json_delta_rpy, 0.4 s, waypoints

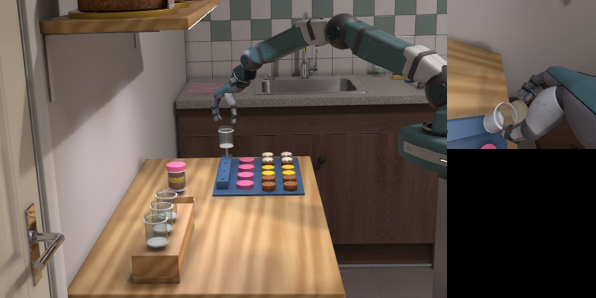R 342 -720 162, 0 0 -100, 35 -94 1, 61, tips 15 9 125, 21 85 126, 4 84 125. Base. Camera 1238 1236 643, -40 -88 -26, -91 42 -3

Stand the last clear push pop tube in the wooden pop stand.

{"arm": {"position": {"x": -0.1, "y": -0.4, "z": -48.8}, "rotation": {"roll": 0.0, "pitch": 0.0, "yaw": 0.1}, "thumb": {"thumb_x": 0.1, "thumb_y": 0.0, "thumb_z": 0.0}, "index": {"index_x": -0.1, "index_y": 0.9, "index_z": 0.0}}, "base": {"forward": 0.1, "left": 0.0, "turn_left": 0.0}}
